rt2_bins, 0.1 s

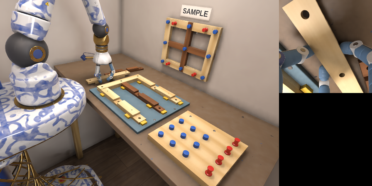R 379 115 868, -1 -1 -100, 88 48 -1, 40, tips 0 -26 145, 28 17 147, -23 10 145. Base. Camera -25 -615 1276, 58 63 -51, 76 -65 6

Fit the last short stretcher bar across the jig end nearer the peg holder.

0 128 128 136 128 125 128 210 128 128 128 129 127 128 129 130 128 128 128 128
